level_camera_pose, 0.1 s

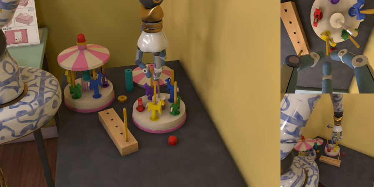R 18 549 948, 0 100 0, 97 0 -26, 14, tips 0 -14 146, 13 8 147, -13 8 146. Base. Camera 759, -2 55 84, 100 4 0
R504637487500600500597500474014t500500500i500500500m500500500 B500500500

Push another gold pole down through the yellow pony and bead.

R504637487500600500597500474006t500505500i497498500m503498500
